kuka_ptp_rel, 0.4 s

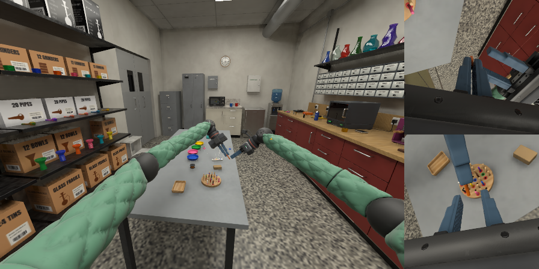R joints 79 24 -66 68 -74 69 -30, 998 10 195, 7 74 -67, 93 -29 -21, 30. L joints 86 15 -71 42 118 -100 34, 1008 53 199, -35 -60 -72, 16 -79 58, 4. Torso joints 570. Camera 159 20 575, 94 20 -29, 21 -98 0

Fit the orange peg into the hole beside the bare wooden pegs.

R: PTP_REL {A1 -0.89, A2 -0.03, A3 1.29, A4 -9.18, A5 2.01, A6 3.35, A7 -9.40}
L: PTP_REL {A1 2.85, A2 2.16, A3 -9.31, A4 4.98, A5 -10.21, A6 4.18, A7 -0.58}
L: GRIP(0.3)
SET_torso({t1 1.1})
